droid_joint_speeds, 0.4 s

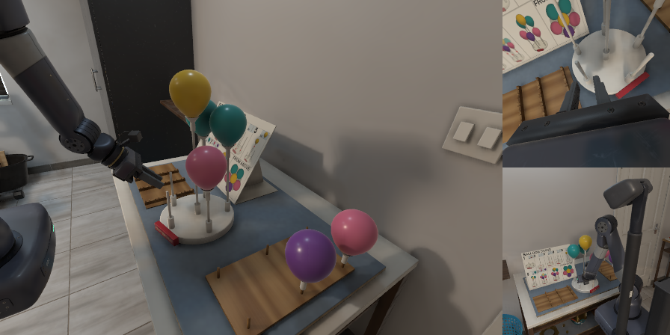R joints -32 33 127 -121 32 155, 436 114 972, 70 -10 -71, -13 -99 1, 28. Torso joints 578. Base. Camera 321 -548 1340, 50 74 -45, 84 -54 5

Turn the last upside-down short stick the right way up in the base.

[0.04, 0.14, -0.07, -0.14, 0.02, 0.12, 0.82, 0.000, 0.000, 0.000, 0.000]
